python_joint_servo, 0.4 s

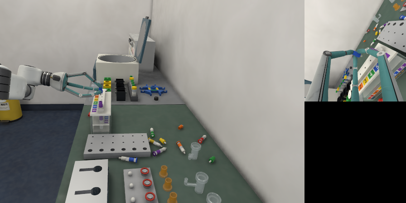R joints 69 34 -95 65 6 -98 -62, 753 -504 210, 34 -92 -20, -4 20 -98, 14, tips 0 -12 197, 13 6 199, -12 7 199. Torso joints 401. Base. Camera -43 -864 541, 91 13 -40, 17 -98 8
arm.servo_j([1.197, 0.592, -1.658, 1.143, 0.100, -1.719, -1.086])
arm.gripper.move(0.014)
arm.move_thumb(0.000, -0.012, 0.197)
arm.move_index(0.013, 0.006, 0.199)
arm.move_middle(-0.012, 0.007, 0.199)
torso.move(0.401)
base.move(0.000, 0.000, 0.000)

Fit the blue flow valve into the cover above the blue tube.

arm.servo_j([1.156, 0.532, -1.721, 1.018, 0.083, -1.665, -1.017])
arm.gripper.move(0.000)
arm.move_thumb(0.000, -0.003, 0.194)
arm.move_index(-0.005, -0.002, 0.191)
arm.move_middle(0.006, -0.001, 0.192)
